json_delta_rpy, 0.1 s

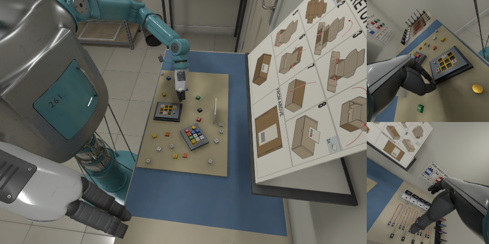R 472 -287 529, 0 0 -100, 100 0 0, 96, tips 15 -12 123, 21 106 124, 4 106 125. L 384 300 55, 0 0 -100, -42 91 0, 2, tips 15 -33 124, 16 -57 126, 6 -44 68. Base. Camera 628 -307 818, -20 52 -83, 95 32 -3

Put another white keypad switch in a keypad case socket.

{"left": {"position": {"x": -9.1, "y": -12.7, "z": 0.7}, "rotation": {"roll": 0.1, "pitch": -0.1, "yaw": -3.0}, "grip": 0.00, "middle": {"middle_x": 0.0, "middle_y": 0.0, "middle_z": -1.0}}}
